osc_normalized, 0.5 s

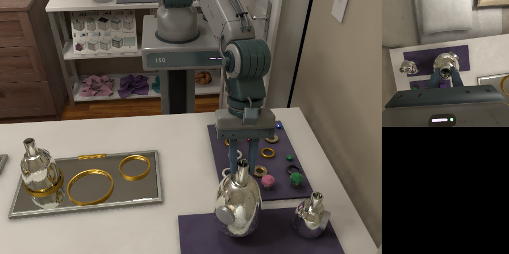R 785 101 229, 29 0 -96, -1 -100 0, 26. Base. Camera 1304 -46 769, -77 6 -63, 7 100 0

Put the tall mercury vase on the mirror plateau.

[-0.153, -0.376, 0.045, 0.004, 0.001, -0.573, 0.98, 0.000, 0.000, 0.000]
